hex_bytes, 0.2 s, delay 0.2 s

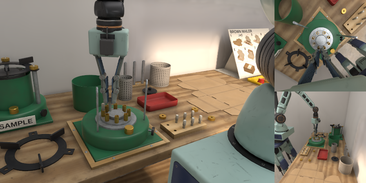R -64 253 567, 1 100 1, 100 -1 -3, 9. Base. Camera 398, 2 39 92, 100 -5 0

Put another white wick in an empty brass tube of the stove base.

800800800800800800FFF800800800
